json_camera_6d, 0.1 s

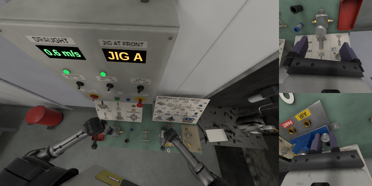R 218 371 808, 0 44 90, -95 -27 13, 24. L -239 252 649, 0 44 90, -95 -28 14, 94. Base. Camera 939, 0 -44 -90
{"right": {"position": [0.218, 0.371, 0.808], "rotation": [-0.301, 0.857, -0.419, -0.954, -0.270, 0.134], "gripper": 0.024}, "left": {"position": [-0.239, 0.252, 0.649], "rotation": [-0.317, 0.853, -0.413, -0.948, -0.284, 0.141], "gripper": 0.094}, "base": [0.000, 0.000, 0.000]}

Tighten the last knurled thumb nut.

{"right": {"position": [0.218, 0.369, 0.807], "rotation": [-0.701, 0.640, -0.314, -0.713, -0.630, 0.308], "gripper": 0.012}, "left": {"position": [-0.239, 0.251, 0.649], "rotation": [-0.317, 0.854, -0.412, -0.948, -0.284, 0.141], "gripper": 0.094}, "base": [0.000, 0.000, 0.000]}
